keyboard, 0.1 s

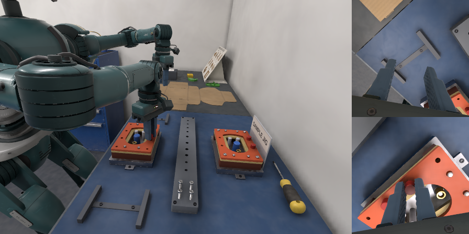R -71 323 529, 0 100 -1, -56 0 -83, 14. L -53 225 841, 0 100 0, 54 0 -84, 42. Base. Camera 1202, 2 43 90, 100 -4 0

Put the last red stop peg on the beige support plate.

R> f3 x14
